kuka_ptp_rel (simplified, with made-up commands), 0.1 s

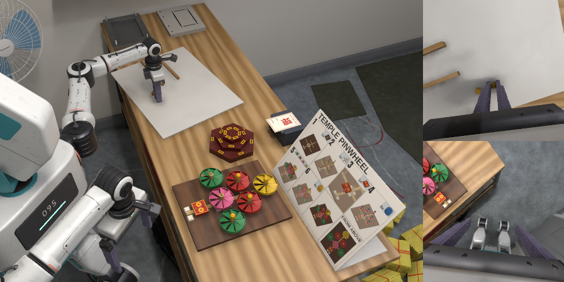R joints 121 7 -87 86 -59 98 -98, 372 32 236, 0 0 -100, 0 -100 0, 128. L joints 88 132 -91 69 92 -89 -15, -20 760 21, 0 0 -100, 73 -68 0, 15. Torso joints 258. Base. Camera 782 -337 1160, -31 62 -73, 90 44 0

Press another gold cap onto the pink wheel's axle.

L: PTP_REL {A1 -1.07, A2 0.13, A3 1.87, A4 0.23, A5 0.30, A6 -1.26, A7 0.17}
L: GRIP(0.0)
